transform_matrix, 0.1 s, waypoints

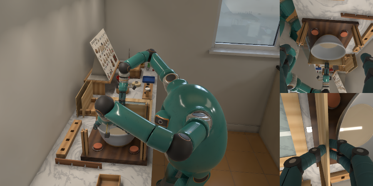R 338 -270 1034, 6 20 -98, 20 96 21, 0, tips 0 -7 144, 12 8 146, -12 8 146. L 420 218 1191, -12 -55 -82, 98 -21 0, 126, tips 0 75 145, 12 -74 146, -12 -74 147. Base. Camera 442 1151 1847, -13 -88 -46, -99 13 3
right matrix: -0.978 0.202 0.059 0.338 0.210 0.957 0.198 -0.270 -0.016 0.206 -0.978 1.034; gripper: 0.000; thumb: 0.000 -0.007 0.144; index: 0.012 0.008 0.146; middle: -0.012 0.008 0.146
left matrix: 0.167 0.979 -0.121 0.420 0.806 -0.206 -0.554 0.218 -0.567 -0.005 -0.824 1.191; gripper: 0.126; thumb: 0.000 0.075 0.145; index: 0.012 -0.074 0.146; middle: -0.012 -0.074 0.147
base: 0.000 0.000 0.000

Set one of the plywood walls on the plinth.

right matrix: -0.977 0.203 0.056 0.338 0.211 0.958 0.197 -0.271 -0.013 0.204 -0.979 1.034; gripper: 0.002; thumb: 0.000 -0.010 0.145; index: 0.012 0.010 0.146; middle: -0.012 0.010 0.146
left matrix: 0.170 0.978 -0.122 0.419 0.806 -0.209 -0.554 0.218 -0.567 -0.004 -0.824 1.192; thumb: 0.000 0.076 0.146; index: 0.012 -0.073 0.147
